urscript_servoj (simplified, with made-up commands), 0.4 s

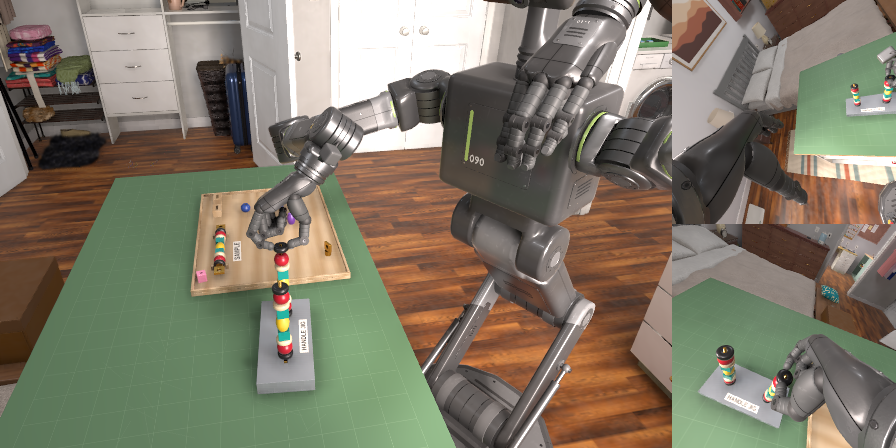R joints 73 32 -62 112 39 -104 101, 516 -114 180, 17 25 -95, 83 -56 0, 11, tips 17 27 107, 18 64 108, 6 44 67, -10 41 60, -21 41 54. L joints 132 54 -76 112 98 -105 60, 363 219 439, 0 0 -100, -100 0 0, 96, tips 15 12 123, 21 -106 124, 4 -106 125, -13 -107 122, -28 -104 102. Torso joints 314. Base. Camera 887 484 643, -55 -66 -51, -77 64 0
right: servoj([1.2726, 0.5650, -1.0854, 1.9585, 0.6860, -1.8181, 1.7663])
right: rq_move(225)
right: set_thumb([0.017, 0.027, 0.107])
right: set_index([0.018, 0.064, 0.108])
right: set_middle([0.006, 0.044, 0.067])
right: set_ring([-0.010, 0.041, 0.060])
right: set_little([-0.021, 0.041, 0.054])
left: servoj([2.2999, 0.9342, -1.3283, 1.9568, 1.7165, -1.8272, 1.0457])
left: rq_move(0)
left: set_thumb([0.015, 0.012, 0.123])
left: set_index([0.021, -0.106, 0.124])
left: set_middle([0.004, -0.106, 0.125])
left: set_ring([-0.013, -0.107, 0.122])
left: set_little([-0.028, -0.104, 0.102])
set_torso([0.314])
set_base([0.000, 0.000, 0.0000])

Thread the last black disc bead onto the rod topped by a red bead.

right: servoj([1.2686, 0.5664, -1.0875, 1.9568, 0.6817, -1.8127, 1.7660])
right: rq_move(230)
right: set_thumb([0.017, 0.029, 0.106])
right: set_index([0.018, 0.063, 0.108])
right: set_middle([0.006, 0.044, 0.068])
right: set_ring([-0.010, 0.042, 0.059])
set_base([0.000, 0.000, 0.0004])
